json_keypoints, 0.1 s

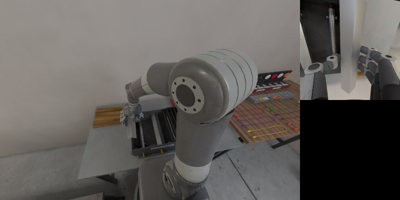R 429 204 176, 1 19 -98, 1 98 19, 50, tips 0 -37 175, 30 36 178, 0 36 178, -30 36 178. Base. Camera 20 143 788, 68 -12 -72, -18 -98 0
{"arm": {"points": [428.5, 181.3, 293.7, 429.0, 169.7, 169.3, 429.5, 238.4, 182.5], "thumb": [0.0, -37.3, 175.2], "index": [30.3, 36.0, 177.7], "middle": [0.0, 36.0, 177.8], "ring": [-30.3, 36.0, 177.5]}, "base": [0.0, 0.0, 0.000]}

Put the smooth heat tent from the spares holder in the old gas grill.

{"arm": {"points": [402.5, 141.4, 286.8, 402.2, 137.5, 163.7, 402.7, 191.9, 174.4], "thumb": [0.0, -7.7, 165.4], "index": [30.3, 19.4, 173.9], "middle": [0.0, 19.4, 173.9], "ring": [-30.3, 19.5, 173.7]}, "base": [-0.1, 0.0, 0.000]}
